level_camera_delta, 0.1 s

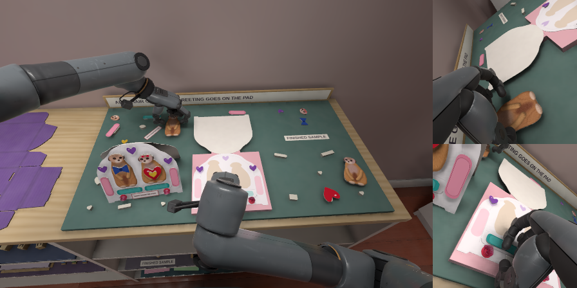R 8 527 235, 0 100 -6, 14 6 99, 6, tips 17 30 107, 25 62 108, 6 44 75, -13 40 66. L -150 519 520, 1 100 -1, -98 0 -19, 31, tips 17 -14 109, 27 -79 110, 6 -44 75, -13 -40 66. Base. Camera 554, 0 77 63, 100 0 0

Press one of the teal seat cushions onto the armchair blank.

R499494501499499500505t500496500i500506501m500500500r500500500 L500500500t500500501i500500500m500500499r500500500 B500500500
